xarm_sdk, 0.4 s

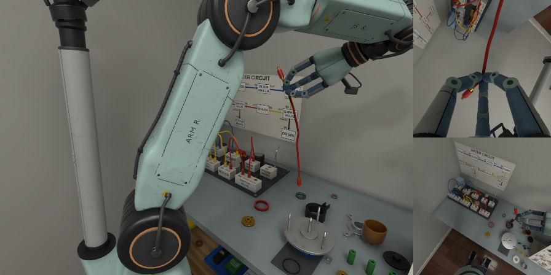R 427 -8 479, -6 84 -54, -100 -8 -1, 2, tips 0 -8 147, 7 6 146, -6 7 147. Base. Camera -153 -303 590, 61 70 -38, 74 -68 -5
arm.set_servo_cartesian([426.7, -7.7, 479.3, -178.7, 57.6, -84.3])
arm.set_gripper_position(10)
arm.move_thumb(0.0, -8.3, 147.4)
arm.move_index(6.6, 5.6, 146.5)
arm.move_middle(-6.5, 6.8, 146.6)
base.move(0.0, 0.0, 0.0)

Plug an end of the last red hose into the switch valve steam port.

arm.set_servo_cartesian([426.7, -7.1, 479.3, -178.6, 57.5, -84.3])
arm.set_gripper_position(132)
arm.move_thumb(0.0, 15.6, 132.2)
arm.move_index(-18.6, -10.7, 125.1)
arm.move_middle(17.6, -9.8, 126.2)
base.move(0.0, 4.2, 0.0)
